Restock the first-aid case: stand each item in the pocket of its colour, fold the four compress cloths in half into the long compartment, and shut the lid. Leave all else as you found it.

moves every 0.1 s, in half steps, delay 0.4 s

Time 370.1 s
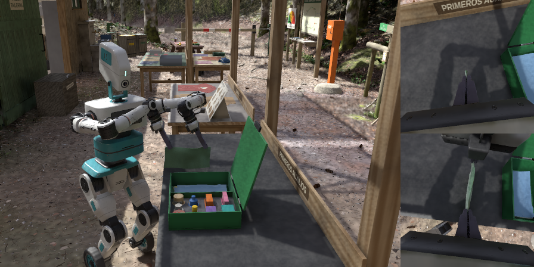C519 R462687732542591502504501400002e392640670 L511688735545589501503500400002e502635805

B532500500
B516500500
hold
hold
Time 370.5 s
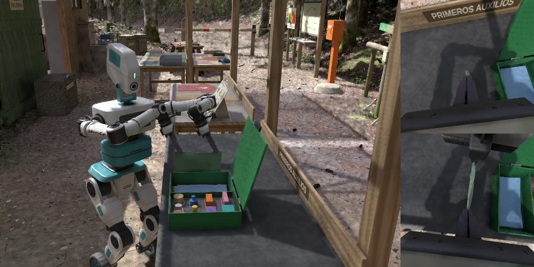C519 R477688716541591503504501400002e407640655 L527688718545589502503501400002e517635789

hold
hold
hold
hold
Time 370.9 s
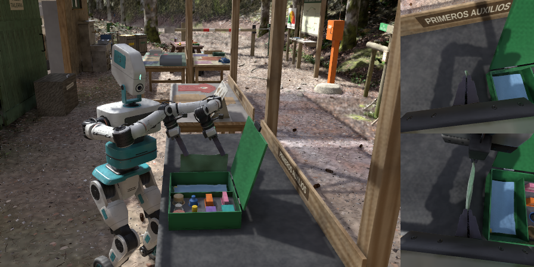C519 R484688710541591503504501400002e413640648 L533688712545589502503501400002e524635782

hold
hold
hold
hold
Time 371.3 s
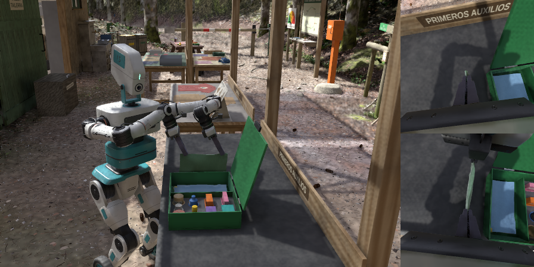C519 R483688710541591502504501400002e413640648 L533688712545589502503501400002e523635783

hold
hold
hold
hold
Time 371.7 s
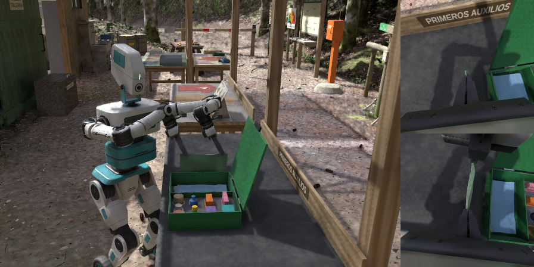C519 R483688710541591502504501400002e413640648 L533688712545589502503501400002e523635783

hold
hold
hold
hold
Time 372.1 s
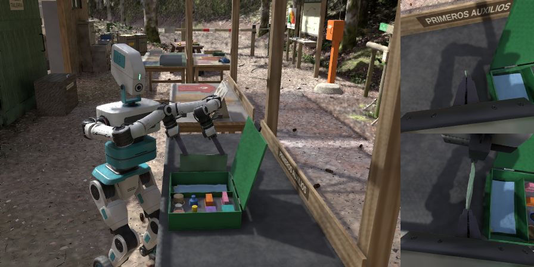C519 R483688710541591502504501400002e413640648 L533688712545589502503501400002e523635783

hold
hold
hold
hold
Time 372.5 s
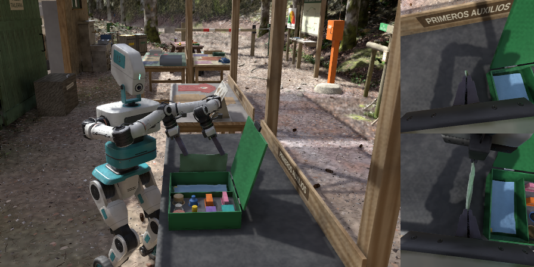C519 R483688710541591502504501400002e413640648 L533688712545589502503501400002e523635783

R487502482 L487500482e496488479
R476504461498498500500 L476502463498498500500e491478460
R472506451498498498500 L472502451e488480449
R476508449 L476506449
